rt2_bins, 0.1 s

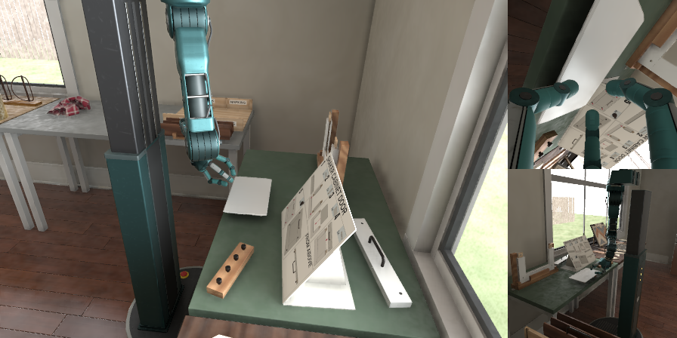R 171 97 97, 78 -1 -63, 63 -1 78, 39, tips 0 -28 153, 24 14 152, -24 14 152. Base. Camera 369 -972 712, -8 88 -47, 99 11 2

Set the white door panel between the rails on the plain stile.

0 127 128 124 128 127 128 187 128 128 128 128 128 128 128 128 128 128 128 128
